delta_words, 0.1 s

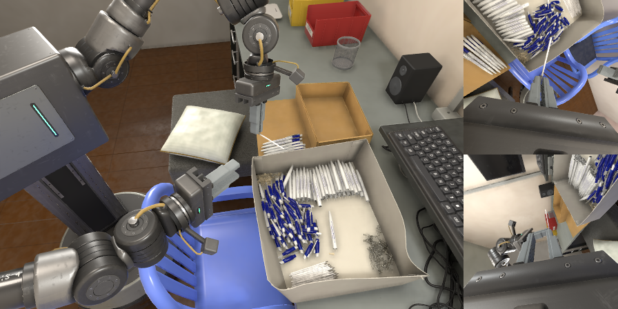R -19 456 328, 71 9 70, -6 100 -6, 24. L 40 478 470, -4 94 -35, -63 -30 -72, 4. Camera 687, -3 78 63, 100 4 0

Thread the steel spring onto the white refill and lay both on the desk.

R left 11 up 9 near 10 tipaway 0 L right 13 down 12 away 50 tipaway 2 ccw 4 tipright 1 open 2
